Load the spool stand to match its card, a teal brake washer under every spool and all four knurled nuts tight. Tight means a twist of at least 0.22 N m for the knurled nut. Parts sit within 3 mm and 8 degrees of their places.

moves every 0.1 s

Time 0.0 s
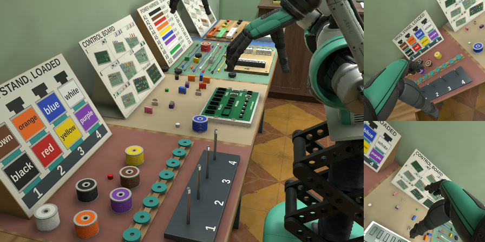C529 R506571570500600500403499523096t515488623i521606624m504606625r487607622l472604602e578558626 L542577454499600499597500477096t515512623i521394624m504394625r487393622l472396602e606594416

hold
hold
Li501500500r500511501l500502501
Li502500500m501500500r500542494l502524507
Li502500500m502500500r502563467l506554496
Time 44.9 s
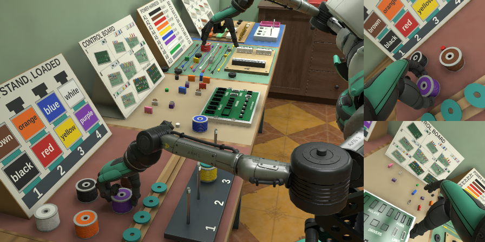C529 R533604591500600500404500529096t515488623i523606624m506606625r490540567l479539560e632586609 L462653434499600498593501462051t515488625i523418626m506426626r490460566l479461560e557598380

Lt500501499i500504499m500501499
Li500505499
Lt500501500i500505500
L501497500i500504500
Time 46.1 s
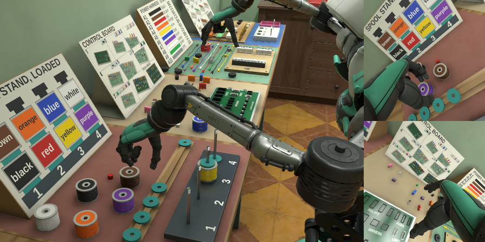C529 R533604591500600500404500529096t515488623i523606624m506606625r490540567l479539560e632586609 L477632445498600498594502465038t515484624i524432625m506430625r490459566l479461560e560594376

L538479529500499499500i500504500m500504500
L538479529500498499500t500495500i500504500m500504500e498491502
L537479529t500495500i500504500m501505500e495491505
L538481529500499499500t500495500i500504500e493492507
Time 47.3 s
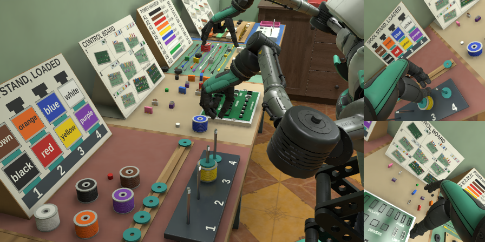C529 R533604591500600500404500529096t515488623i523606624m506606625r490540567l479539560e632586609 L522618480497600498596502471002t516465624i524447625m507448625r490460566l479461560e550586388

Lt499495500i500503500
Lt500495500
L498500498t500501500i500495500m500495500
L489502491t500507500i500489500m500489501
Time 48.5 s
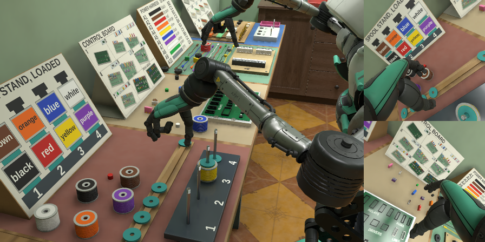C529 R533604591500600500404500529096t515488623i523606624m506606625r490540567l479539560e632586609 L491625455499600498593501462070t515495624i524411625m507410625r490460566l479461560e560592376

L459518467500503500500
L459519467500504501500
L459520467500504501500
L463518470500503501500
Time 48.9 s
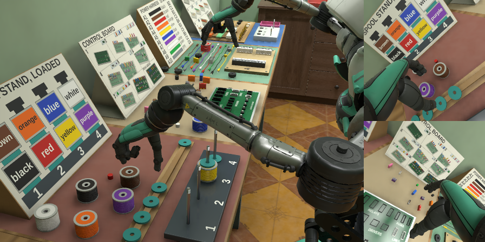C529 R533604591500600500404500529096t515488623i523606624m506606625r490540567l479539560e632586609 L473633441499600498590500457072t515497625i524410625m507410625r490460566l479461560e560594377

L469515475500502501500e492501507
L482508486
L494502496
hold
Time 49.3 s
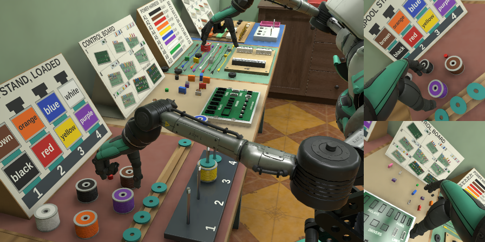C529 R533604591500600500404500529096t515488623i523606624m506606625r490540567l479539560e632586609 L464638434499600498589500455072t515497625i524410625m507410625r490460566l479461560e558595379

hold
hold
hold
L500511500500501500500t500496499i500506500m500505500
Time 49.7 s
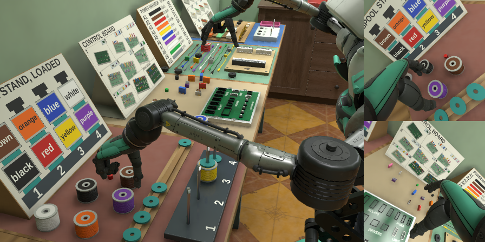C529 R533604591500600500404500529096t515488623i523606624m506606625r490540567l479539560e632586609 L464638434498600498589501455071t515496625i524410625m507410625r490460566l479461560e558595378

L500522500t500496499
L500529500t500495500i500506500m500505500
L500529500t500494500i500506500m500505500
L501523500t500494500i500506500m500505500
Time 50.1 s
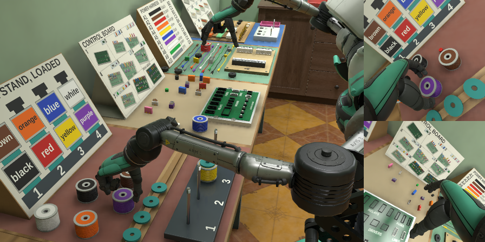C529 R533604591500600500404500529096t515488623i523606624m506606625r490540567l479539560e632586609 L464650434499600498589500454056t515489624i524419625m507417625r490460566l479461560e558598379

L501514500t500495500i500505500m500505500
L500506500t500495500i500505500m500505500
L500502500i500505500m500505500
Lt500496500i500501500m500505500
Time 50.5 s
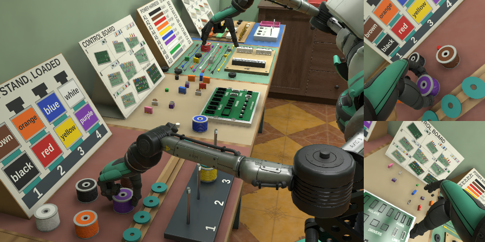C529 R533604591500600500404500529096t515488623i523606624m506606625r490540567l479539560e632586609 L464653434498600498589501454047t515485624i524424625m507423625r490460566l479461560e557599379

Lt500501500m500499500
Lt500495500i499502500m500501500r500500499l500500499
Lt501490499i499505500m500504499r500500497l501500497
Lt501487498i499507499m500506498
L500498500r500500497l501499497
L500488500t501487498i500508499m500507499r500500497l501500497
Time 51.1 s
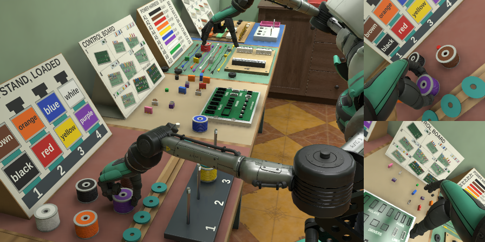C529 R533604591500600500404500529096t515488623i523606624m506606625r490540567l479539560e632586609 L464653434499600498589500454045t515483624i524424625m506423625r490460563l479461557e558599379

L501475501r500500497l500500498
L507464506500499500500r500500497l500500498
L515461513500498500500r500500497l500500498
L525466520500497500500e505489495
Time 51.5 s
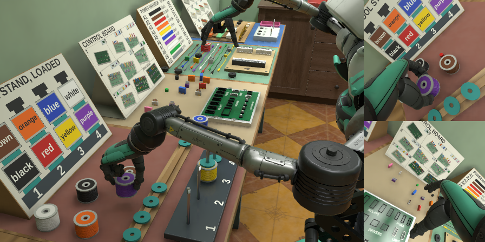C529 R533604591500600500404500529096t515488623i523606624m506606625r490540567l479539560e632586609 L467640437498600498590501456044t515484624i524424625m507424625r490460559l479460554e559596378

L533474526500497500500r500499498l500499498e507490494
L536478528500497500500
L536478528500497500500
L537480529500497499500r499499499l500499499
